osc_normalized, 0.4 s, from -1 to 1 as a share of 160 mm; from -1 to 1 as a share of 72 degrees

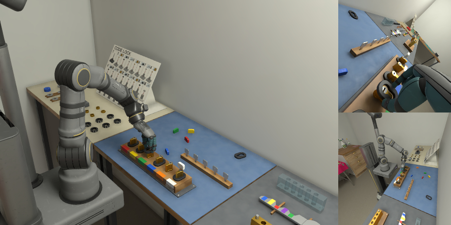R 358 -10 77, 1 -2 -100, 1 -100 2, 17, tips 13 19 104, 12 59 105, 6 37 53. Base. Camera -308 -900 823, 58 67 -47, 76 -65 1

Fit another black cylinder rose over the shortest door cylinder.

[0.009, -0.003, -0.045, 0.000, 0.000, 0.000, 0.96, 0.000, 0.000, 0.000, 0.000, 0.000, 0.000, 0.000, 0.000, 0.000, 0.000, 0.000, 0.000]
